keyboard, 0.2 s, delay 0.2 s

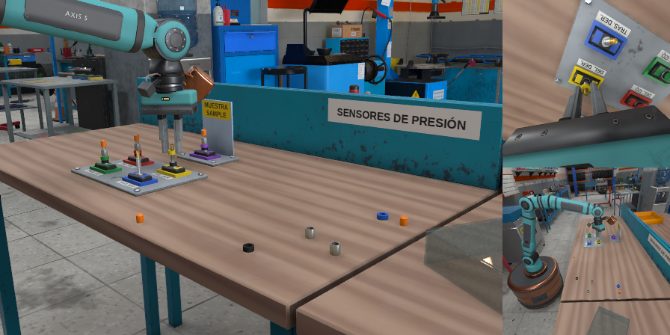R -176 230 1087, 0 100 0, -99 0 13, 17. Camera 296, -1 25 97, 100 2 0

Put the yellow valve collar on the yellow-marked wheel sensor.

> f5 x17
